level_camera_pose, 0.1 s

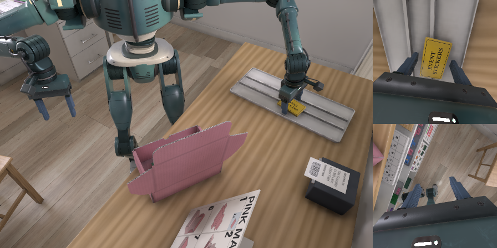R -394 585 560, 4 98 -20, -98 0 -18, 70. L 418 717 742, 24 97 7, -73 22 -65, 77. Base. Camera 744, 0 75 66, 100 0 0
R402646390504598480402500482070 L605679435524597507427522435077 B500500500

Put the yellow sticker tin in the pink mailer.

L605680436524597507427522435045
